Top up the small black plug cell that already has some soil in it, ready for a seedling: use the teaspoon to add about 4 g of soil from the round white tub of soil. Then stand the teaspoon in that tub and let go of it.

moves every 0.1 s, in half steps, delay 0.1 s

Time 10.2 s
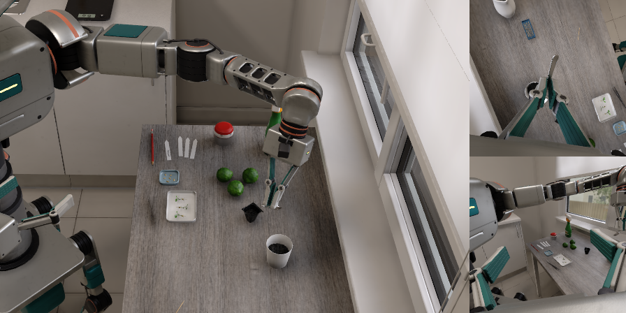C542 R415737484547507588588485455144e315781430 L539768513481594470413498549005e491722588

hold
hold
R500506500 L500508500
R502522499e494512491 L500524500e507520504
R503542497501500502500e491528484 L500548500502500501500e515540508
R503562497502500501500e490546480 L502570499e523560515
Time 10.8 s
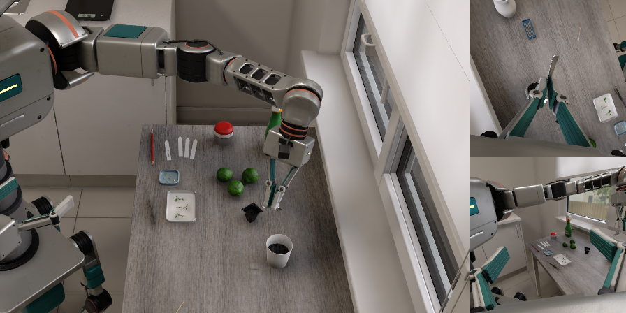C542 R415739484547507588588485455144e315782430 L540770513482594470413499549005e491722588

R505576495503500503500e490558480 L501584498e526572520
R501574498e493562481 L499580498501500502500e529572521
R500566500e497562482 L498568501e529568521
R500558500e501560481 L500560500e529564521
R501556498e503560481 L500556500501500502500e529562521
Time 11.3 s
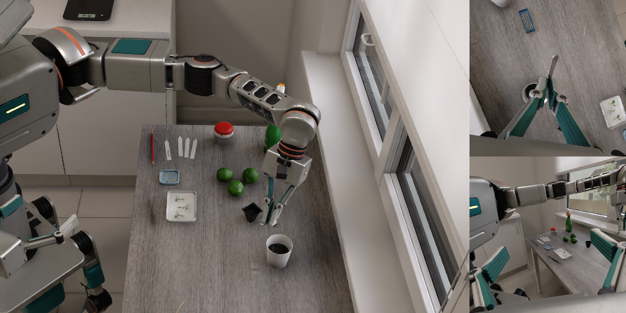C542 R415752483547507588588486454144e313792426 L540784512481594472413497549005e495735592

R500554500e504560478 L500554500e530562521
R498550501e506560476 L498548501500502500500e531564523
R497540503499500498500e511556470 L499534502498502501500e532560525
R495522503497500497500e511540472 L499512502498502499500e525544522
R495506503e509522481 L501496502498500499500e515522517
